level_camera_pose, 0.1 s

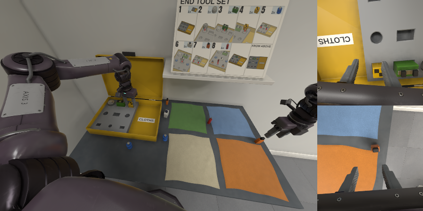R 569 474 264, 0 100 0, 100 0 1, 50. L -191 494 511, 0 100 1, -95 0 30, 48. Base. Head 22 45. Camera 608, 0 71 70, 100 0 0
R642619316500600500600500501050 L452623378500600501405500530048 B500500500 E500500

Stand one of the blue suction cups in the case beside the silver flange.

L455623369500600500410500543048
